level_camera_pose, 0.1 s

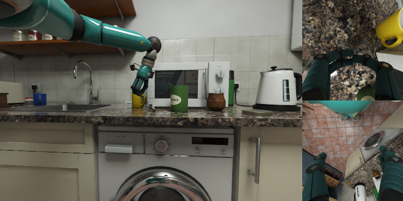R 146 -309 56, 0 100 0, -65 0 76, 126, tips 0 -75 146, 12 74 147, -12 74 147. L -63 -2 560, -30 91 29, 43 -14 89, 0, tips 0 8 128, 12 -6 131, -12 -5 130. Camera 81, 0 5 100, 100 0 0
R536423264500600500435500576126t500500500i500500500m500500500 L484500390470591529543486589000t500500500i500500500m500500500

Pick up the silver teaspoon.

L481503389483595526535482592001t500498499i500502499m500502499
